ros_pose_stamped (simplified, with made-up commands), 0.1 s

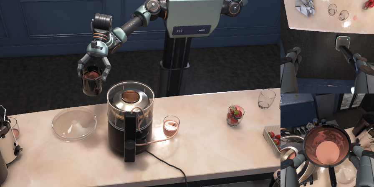R 626 -586 367, 69 -25 -68, -29 -96 5, 77, tips 0 -47 145, 12 48 147, -12 45 146. L 323 496 518, 0 0 -100, 0 -100 0, 126, tips 0 75 145, 12 -74 147, -12 -74 147. Camera 1631 -563 1119, -75 14 -65, 15 99 4
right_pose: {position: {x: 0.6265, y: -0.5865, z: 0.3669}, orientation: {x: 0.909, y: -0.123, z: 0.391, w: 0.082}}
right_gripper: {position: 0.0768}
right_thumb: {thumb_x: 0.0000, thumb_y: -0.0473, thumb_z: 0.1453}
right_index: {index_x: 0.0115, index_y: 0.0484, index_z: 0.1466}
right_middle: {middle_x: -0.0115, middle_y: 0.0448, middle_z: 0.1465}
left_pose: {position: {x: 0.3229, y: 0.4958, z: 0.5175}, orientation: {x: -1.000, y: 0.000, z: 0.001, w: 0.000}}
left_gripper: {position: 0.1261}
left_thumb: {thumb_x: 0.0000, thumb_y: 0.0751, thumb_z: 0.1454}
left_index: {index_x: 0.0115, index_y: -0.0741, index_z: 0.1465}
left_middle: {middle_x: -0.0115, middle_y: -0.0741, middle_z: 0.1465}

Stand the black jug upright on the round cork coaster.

right_pose: {position: {x: 0.5980, y: -0.5912, z: 0.3414}, orientation: {x: 0.891, y: -0.198, z: 0.396, w: 0.099}}
right_gripper: {position: 0.0622}
right_thumb: {thumb_x: 0.0000, thumb_y: -0.0106, thumb_z: 0.1375}
right_index: {index_x: 0.0115, index_y: 0.0187, index_z: 0.1427}
right_middle: {middle_x: -0.0115, middle_y: 0.0141, middle_z: 0.1415}
left_pose: {position: {x: 0.3235, y: 0.4965, z: 0.5172}, orientation: {x: -1.000, y: 0.000, z: 0.000, w: 0.000}}
